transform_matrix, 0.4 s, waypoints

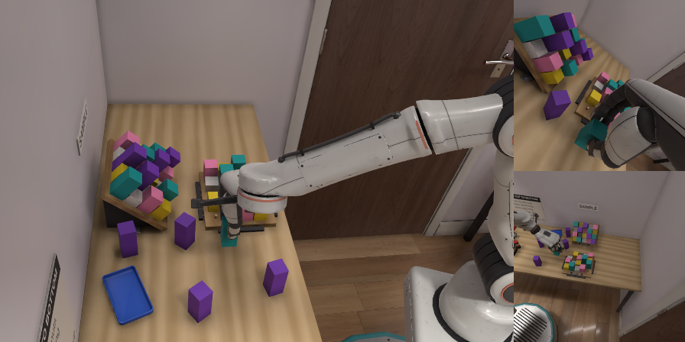R 622 -61 103, 0 -3 -100, 35 -94 3, 30, tips 21 40 176, 33 91 178, 8 91 178, -14 58 84, -30 58 75. Base. Camera 511 641 892, 8 -75 -66, -97 -20 12
matrix: 0.936 0.352 0.005 0.622 0.352 -0.935 -0.034 -0.061 -0.008 0.033 -0.999 0.103; gripper: 0.030; thumb: 0.021 0.040 0.176; index: 0.033 0.091 0.178; middle: 0.008 0.091 0.178; ring: -0.014 0.058 0.084; little: -0.030 0.058 0.075
base: 0.000 0.000 0.000

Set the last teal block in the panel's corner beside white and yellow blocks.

matrix: 0.936 0.351 -0.006 0.667 0.350 -0.936 -0.032 -0.133 -0.017 0.028 -0.999 0.132; gripper: 0.015; thumb: 0.024 0.073 0.165; index: 0.031 0.076 0.173; middle: 0.008 0.077 0.172; ring: -0.015 0.061 0.080; little: -0.031 0.059 0.072
